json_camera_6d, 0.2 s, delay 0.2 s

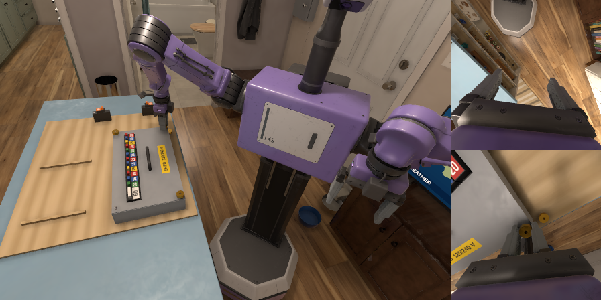R -274 -111 1080, -9 75 66, 7 -65 75, 26. L 291 126 546, -9 75 66, 88 37 -29, 94. Base. Camera 1562, 9 -75 -66
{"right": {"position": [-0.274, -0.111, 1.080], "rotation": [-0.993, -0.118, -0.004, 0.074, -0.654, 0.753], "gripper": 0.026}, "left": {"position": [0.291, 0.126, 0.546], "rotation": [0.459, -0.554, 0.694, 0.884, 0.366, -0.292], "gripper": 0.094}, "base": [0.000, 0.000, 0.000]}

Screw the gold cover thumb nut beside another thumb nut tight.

{"right": {"position": [-0.273, -0.111, 1.080], "rotation": [-0.969, -0.218, 0.114, 0.229, -0.627, 0.744], "gripper": 0.037}, "left": {"position": [0.291, 0.127, 0.546], "rotation": [0.459, -0.554, 0.694, 0.884, 0.366, -0.292], "gripper": 0.094}, "base": [0.000, 0.000, 0.000]}
